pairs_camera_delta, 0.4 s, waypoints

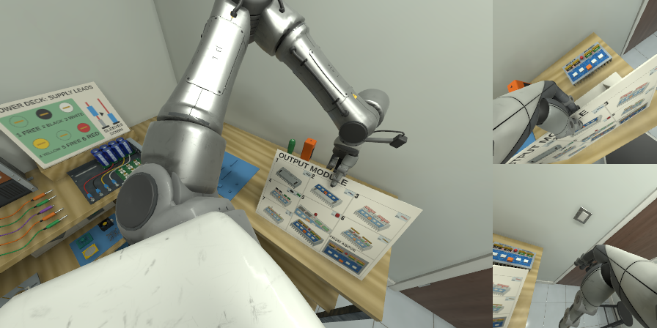R 472 105 253, 0 71 70, 89 -32 32, 104, tips 9 -10 133, 25 112 135, 7 113 135, -11 113 131. L 278 57 522, -32 90 29, -51 9 -86, 0, tips 17 -44 134, 26 -58 135, 8 -57 134, -11 -47 60. Base. Head 63 45. Camera 659, 0 -71 -70

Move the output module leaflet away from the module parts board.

R: position x=+0 y=+0 z=+0 rotation rx=+0.1 ry=+0.0 rz=+0.0 | L: position x=+8 y=-3 z=+12 rotation rx=+1.1 ry=+0.6 rz=-0.5 thumb thumb_x=+5 thumb_y=-29 thumb_z=-14 index index_x=-4 index_y=+14 index_z=-6 middle middle_x=-2 middle_y=+12 middle_z=-6 ring ring_x=+0 ring_y=+1 ring_z=+0 | base forward=+0 left=+0 turn_left=+0.0
